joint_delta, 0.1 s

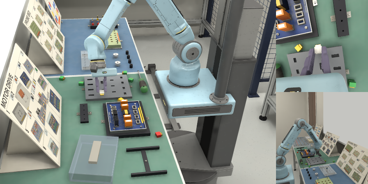R joints -9 29 4 117 40 45 49, 492 200 55, -1 53 -85, 100 1 -1, 19. Torso joints 420. Base. Camera 562 1447 852, -16 -82 -54, -99 16 4

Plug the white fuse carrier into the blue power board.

R387486453472334469733481
